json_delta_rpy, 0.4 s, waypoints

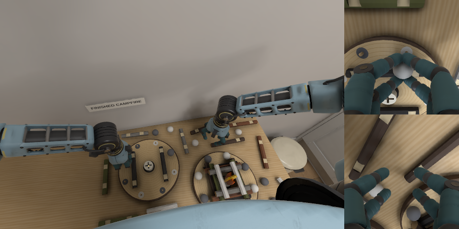R 384 -250 817, 0 1 -100, -68 -73 -1, 34, tips 19 -25 131, 19 25 131, -19 25 131, -19 -25 131. L 351 136 826, 0 0 -100, 100 -3 0, 0, tips 19 7 130, 19 -6 131, -19 -5 131, -19 10 130. Base. Camera 123 -14 1462, 54 -11 -84, -19 -98 0

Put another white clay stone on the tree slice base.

{"right": {"position": {"x": 13.3, "y": -115.0, "z": -2.7}, "rotation": {"roll": -0.3, "pitch": -0.2, "yaw": 27.8}, "thumb": {"thumb_x": -0.2, "thumb_y": -1.0, "thumb_z": -0.3}, "index": {"index_x": 0.0, "index_y": 0.1, "index_z": 0.1}, "middle": {"middle_x": 0.0, "middle_y": -0.3, "middle_z": 0.0}, "ring": {"ring_x": 0.0, "ring_y": -0.8, "ring_z": 0.2}}, "left": {"position": {"x": 7.2, "y": 12.0, "z": -12.2}, "rotation": {"roll": 0.4, "pitch": 0.0, "yaw": 0.8}, "thumb": {"thumb_x": -1.0, "thumb_y": -6.5, "thumb_z": -3.0}, "index": {"index_x": 0.0, "index_y": 10.1, "index_z": -4.7}, "middle": {"middle_x": 0.0, "middle_y": 11.2, "middle_z": -5.6}, "ring": {"ring_x": 0.0, "ring_y": -9.0, "ring_z": -4.0}}, "base": {"forward": 0.6, "left": 0.0, "turn_left": 0.0}}
